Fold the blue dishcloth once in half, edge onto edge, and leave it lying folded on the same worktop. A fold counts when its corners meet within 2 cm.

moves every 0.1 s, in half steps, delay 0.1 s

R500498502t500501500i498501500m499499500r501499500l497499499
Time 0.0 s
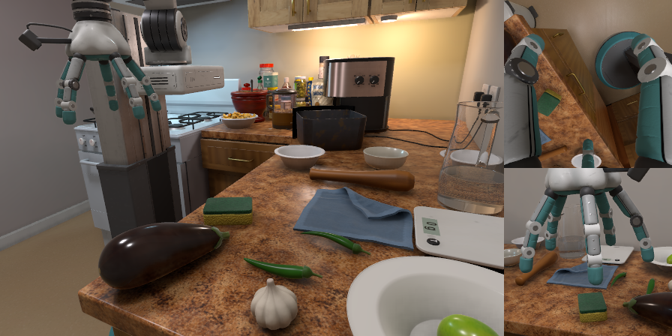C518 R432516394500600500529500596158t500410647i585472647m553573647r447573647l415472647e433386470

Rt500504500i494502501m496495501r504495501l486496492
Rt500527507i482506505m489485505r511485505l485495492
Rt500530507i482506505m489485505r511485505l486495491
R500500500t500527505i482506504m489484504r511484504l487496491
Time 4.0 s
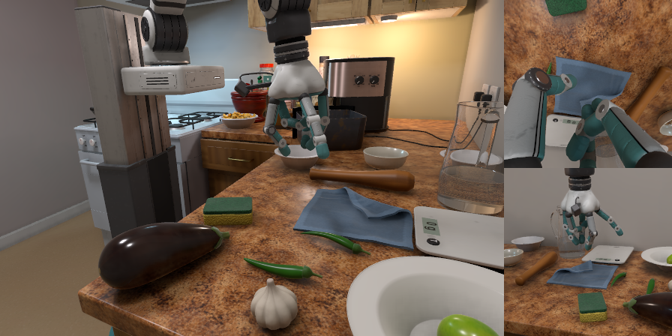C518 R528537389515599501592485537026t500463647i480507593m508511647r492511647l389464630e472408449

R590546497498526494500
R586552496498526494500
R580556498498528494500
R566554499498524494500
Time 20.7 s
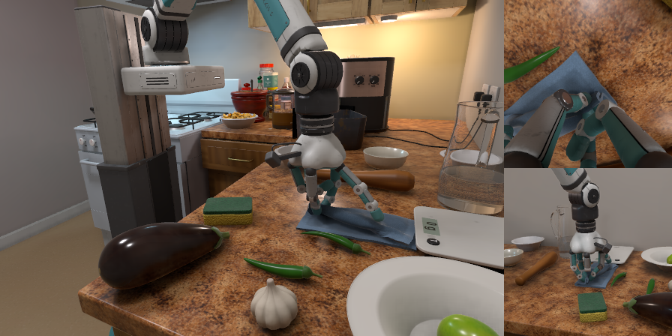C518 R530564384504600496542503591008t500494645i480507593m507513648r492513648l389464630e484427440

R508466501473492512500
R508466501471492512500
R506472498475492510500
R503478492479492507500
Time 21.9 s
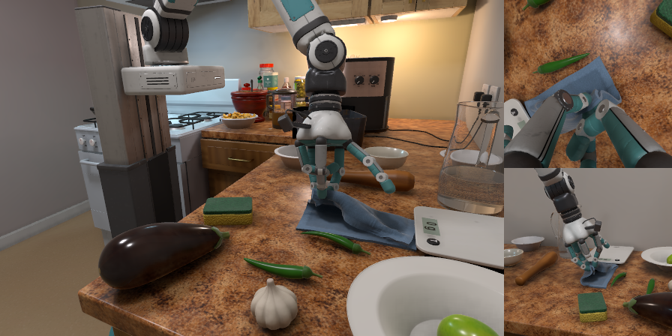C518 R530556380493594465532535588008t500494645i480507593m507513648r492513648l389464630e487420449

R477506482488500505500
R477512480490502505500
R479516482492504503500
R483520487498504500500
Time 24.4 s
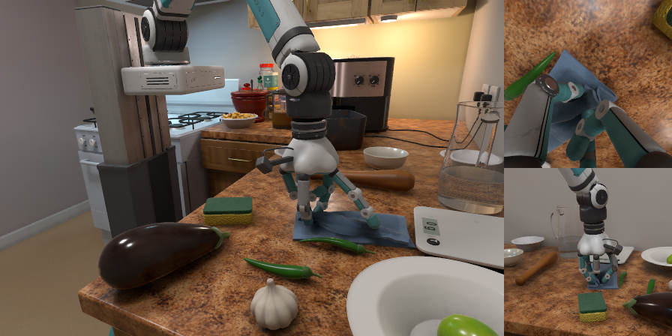C518 R526566378505600498539500592020t500472646i480507593m507510647r492510647l389464630e481430436

hold
Rt500496500
hold
hold
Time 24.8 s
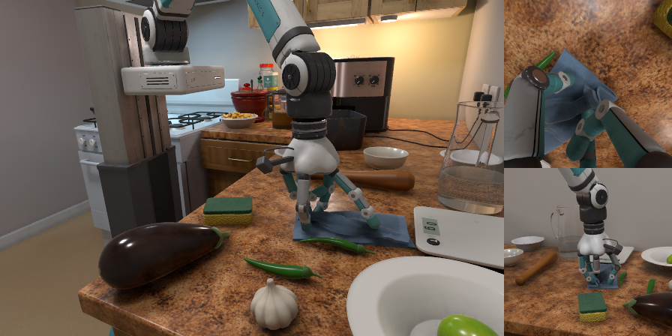C518 R526566378505600498539500592028t500459647i480507593m507510647r493510647l389464630e481430436

R498500504
R499500508500502500500
R501498514500504500500
R503498520498506500500
R502498522498508500500
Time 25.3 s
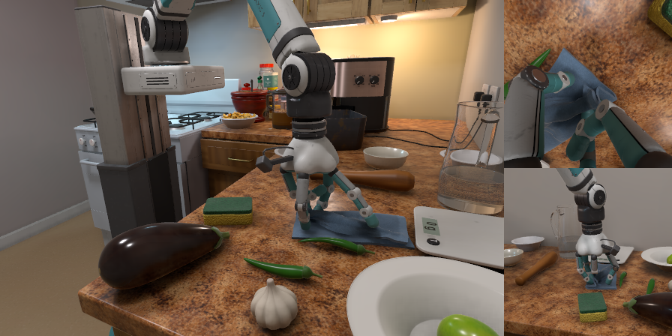C518 R526566381505600498541500591027t500459647i480507593m507510647r492510647l389464630e481428437

R502496522500506498500
R503490518504504496500
R501484514508500497500
R499476510512498495500
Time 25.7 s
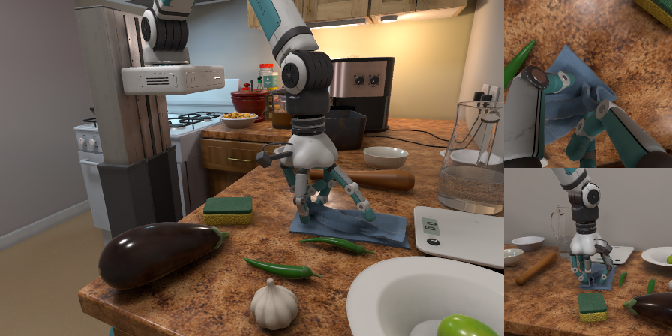C518 R527565385506600500544497590028t500459647i480507593m507510647r492510647l389464630e481426439

R500472506515498493500
R498474500517498491500
R494480496515496493500
R494488496508498495500
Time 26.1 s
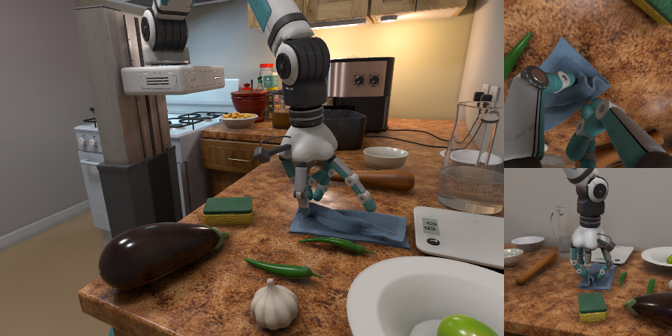C518 R527560385511599512542485590028t500459647i480507593m507510647r492510647l389464630e478426437

R498494500504500498500
hold
hold
R506498500496506502500
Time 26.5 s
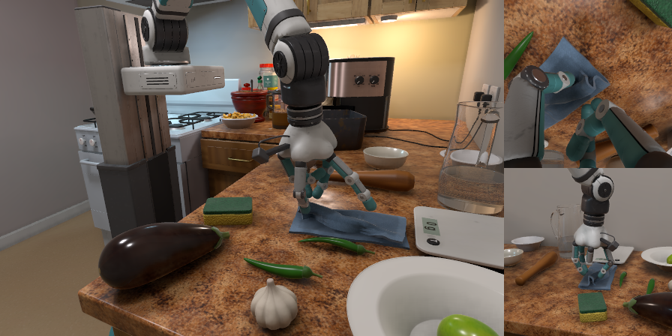C518 R527559385512598514542483589028t500459647i480507593m507510647r492510647l389464630e478426436

R514500501492512503500
R524500502490518505500
R532502500485522507500
R530504500485522509500
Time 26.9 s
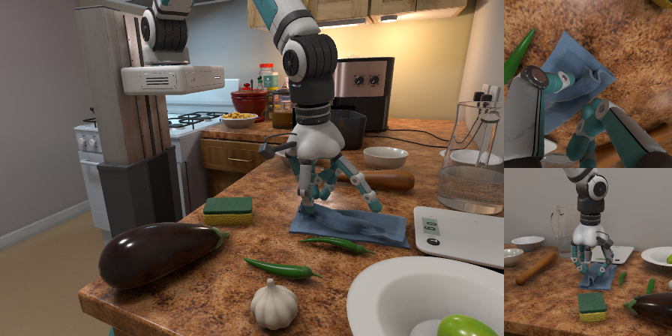C518 R532560384509599504553491584028t500459647i480507593m507510647r492510647l389464630e481426439

R524506502489520507500
R518506501492516505500
R510506501494510504500
R504502502496506502500
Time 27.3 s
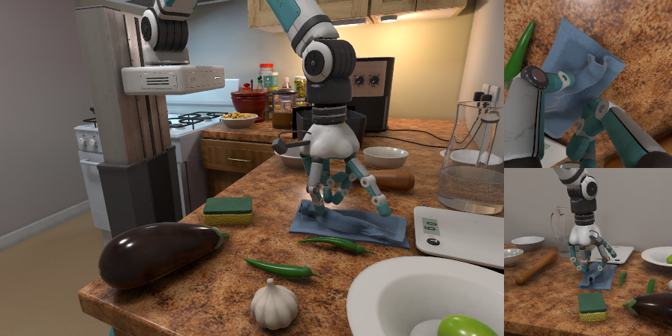C518 R536562384505600497563500577028t500459647i480507593m507510647r492510647l389464630e485428441

R500500502
R498498502500500500500
hold
R498496500
R496490498500498502500
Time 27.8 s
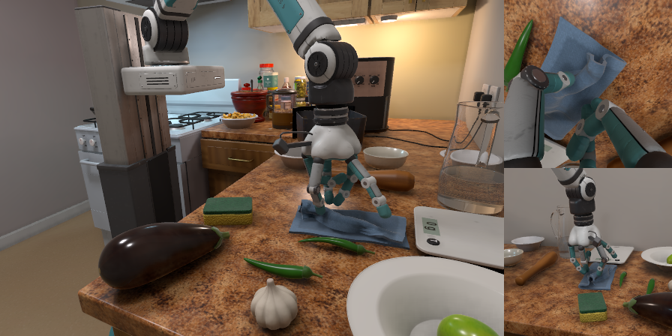C518 R536562384504600496564500577028t500459647i480507593m507510647r492510647l389464630e485428441

R490482495498494504500
R477478490494490506500
R465480483489484507500
R456486477487482509500
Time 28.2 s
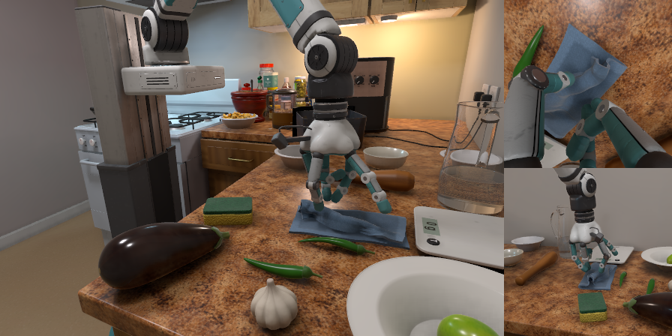C518 R533558382501600493560505580028t500459647i480507593m507510647r492510647l389464630e484424442

R450492474487482509500
R454500477487484507500
R463506479490488505500
R478508492496492504500
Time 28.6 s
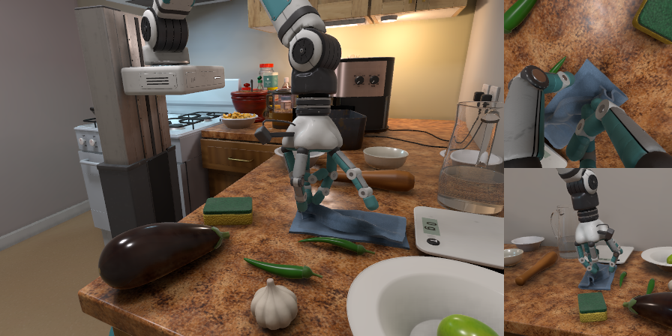C518 R523558376497599484548516586028t500459647i480507593m507510647r492510647l389464630e480422441

R492510503
R503510516
R508510527
R512508529
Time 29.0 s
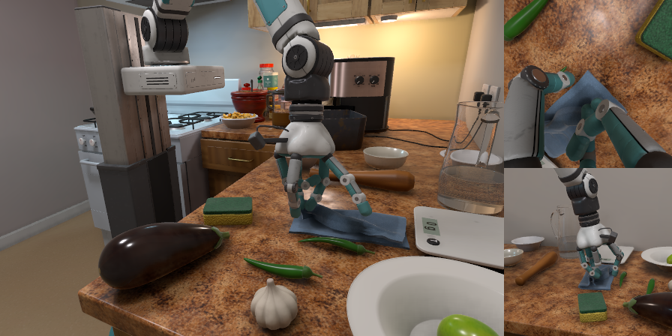C518 R522560377496598483546517587028t500459647i480507593m507510647r492510647l389464630e482423442

R512508527
R510510527
R506510523
R507506519
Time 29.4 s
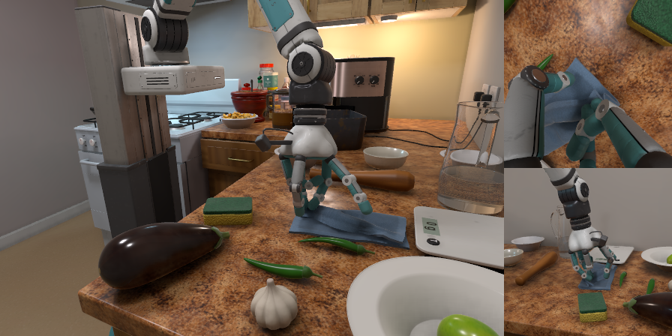C518 R525563383496598483546517587028t500459647i480507593m507510647r492510647l389464630e484423443

R505502516
R503500510
R500498504
hold
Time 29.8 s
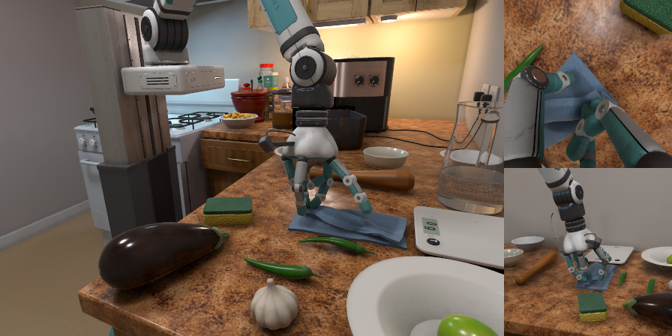C518 R526564385496598483546517587028t500459647i480507593m507510647r492510647l389464630e485423444

hold
Rt500512500
hold
hold
hold
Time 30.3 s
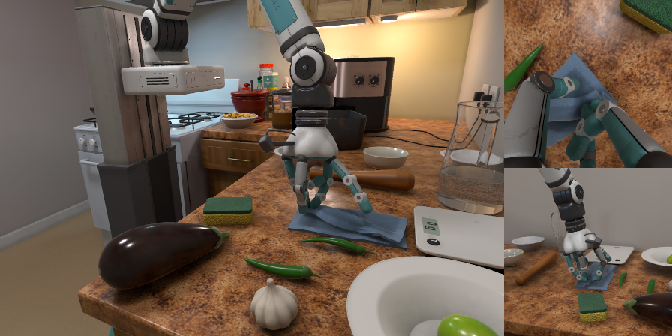C518 R526564385496598483546517587020t500470647i480507593m507510647r492510647l389464630e485423444

hold
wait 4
R500490502500502498500
R502484502502506496500
R512480505506510494500
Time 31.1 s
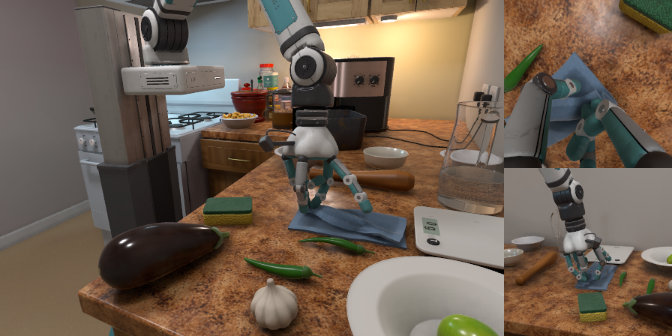C518 R526563385497599483547516587020t500471647i480507593m507510647r492510647l389464630e484422444

R522480506508512495500
R530490504511514493500
R534502502513516491500
R526512500511514493500
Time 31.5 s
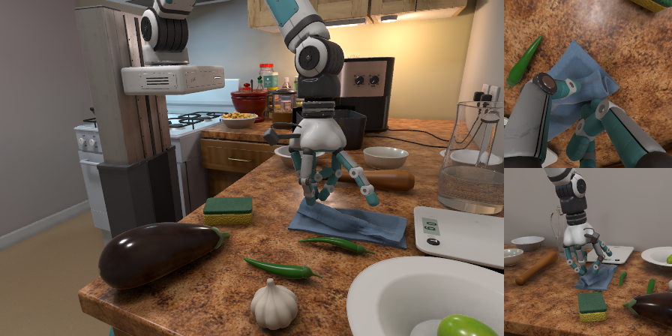C518 R532560386500600490556508582020t500471647i480507593m507510647r492510647l389464630e485424444

R516518497506510494500
R508522499504506496500
R502518498502502496500
R498514500
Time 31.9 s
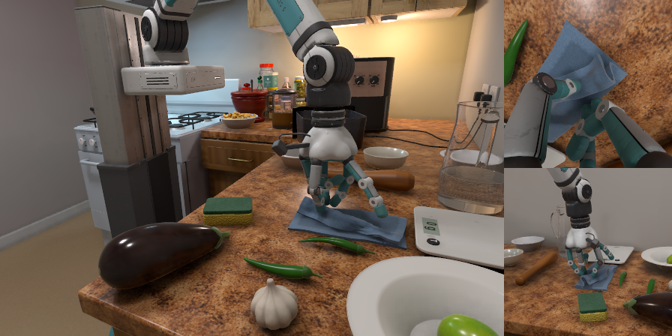C518 R535565386503600495562502579020t500471647i480507593m507510647r492510647l389464630e486429441

R498508500
R500504502
hold
hold
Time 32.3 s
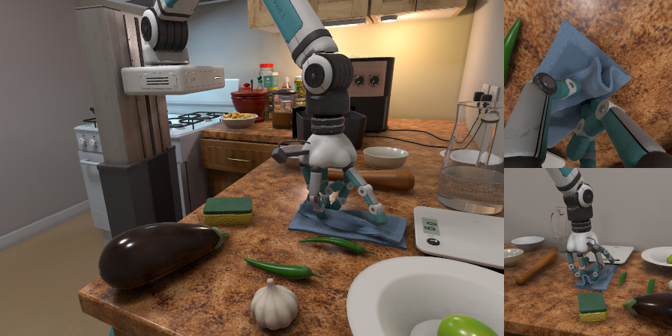C518 R536566386504600495562501579019t500471647i480507593m507510647r493510647l389464630e486429441

hold
Rt500482500
Rt500481501
Rt500480501
Rt500482500
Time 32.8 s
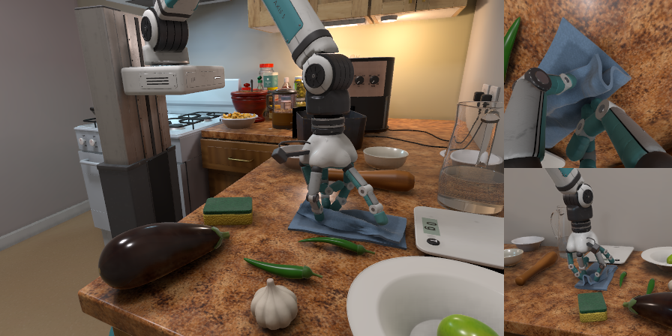C518 R536566386504600495562501579030t500456647i480507593m507510647r492510647l389464630e486429441

Rt500487499
hold
hold
hold
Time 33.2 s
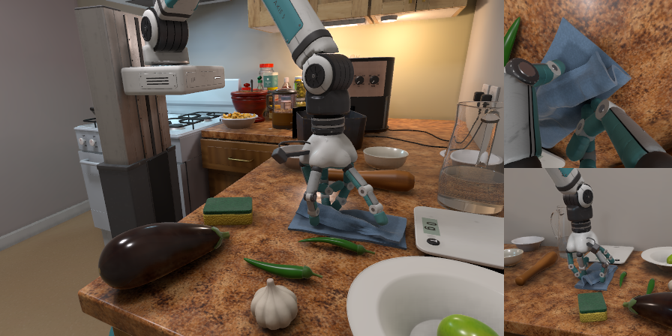C518 R536567386504600495562501579040t500441647i480507593m507510647r492510647l389464630e486429441

hold
R496486502502504500500
R492474501504510500500
R486466497504524498500
R478462492502540498500
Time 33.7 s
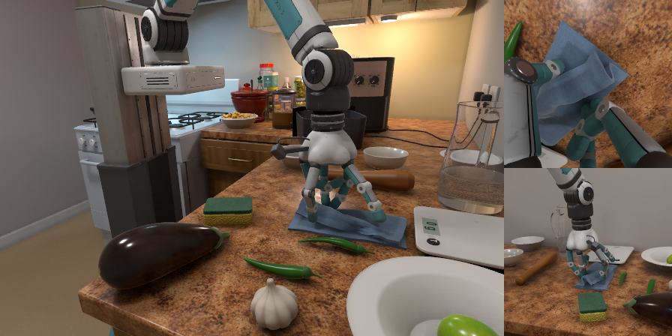C518 R535563386504600497566500575040t500440647i480507593m507510647r492510647l389464630e485427441

R469468488502556496500
R463478485502568494500
R461488487502572494500
R465496491500570494500
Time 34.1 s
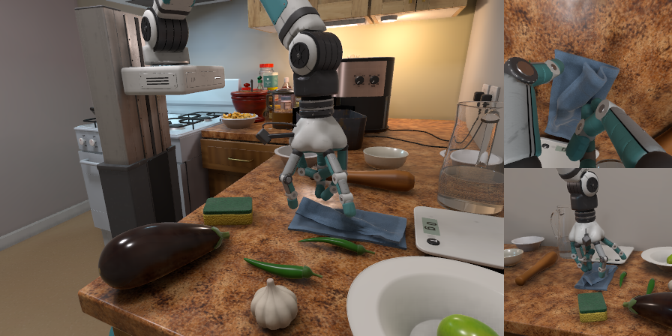C518 R528557383506600497592496538040t500440647i480507593m507510647r492510647l389464630e479421441

R470504494498570494500
R478506498498568494500
R486510505498558496500
R493514508498548496500
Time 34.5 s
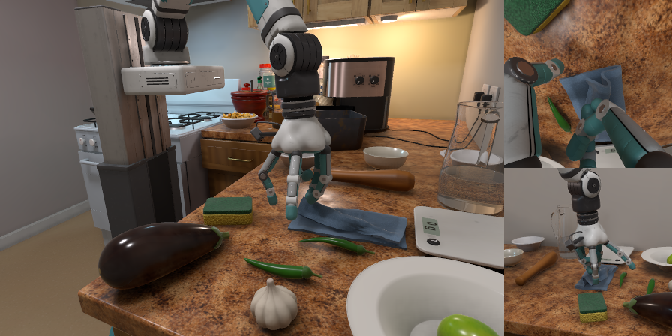C518 R522559381508599492599491487040t500440647i480507593m507510647r492510647l389464630e477420441

R499518508498536498500
R500518506500524500500
R500520506500514500500
R500520506500508500500
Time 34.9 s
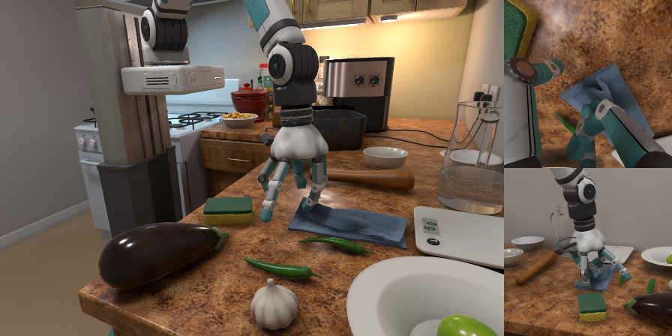C518 R522563382507599490592490463040t500440647i480507593m507510647r492510647l389464630e479422440

R500516506
R500510504
R500504504
hold
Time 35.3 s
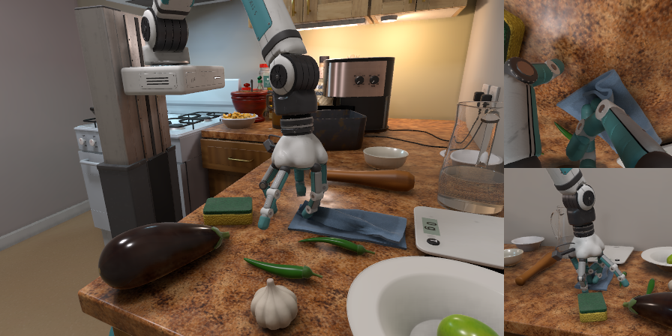C518 R522567383506599490591490461040t500440647i480507593m507510647r492510647l389464630e480424440

hold
hold
R498488498
R498476496498502498500
